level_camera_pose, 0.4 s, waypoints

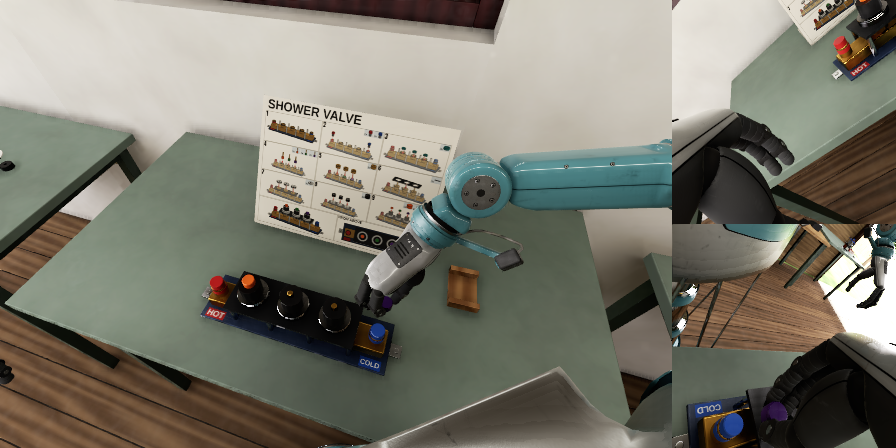R 80 460 228, 0 100 0, -91 0 -42, 14, tips 15 33 124, 24 62 125, 6 62 126. L -466 466 86, 0 100 0, -13 0 -99, 56, tips 15 -11 124, 24 -82 126, 6 -83 125. Base. Head -19 50. Camera 621, 0 77 64, 100 0 0
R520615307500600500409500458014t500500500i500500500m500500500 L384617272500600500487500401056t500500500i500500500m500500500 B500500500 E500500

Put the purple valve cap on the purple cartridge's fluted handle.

R501613310500600500403500475000t501513496i499493498m499494497 Lt501501500
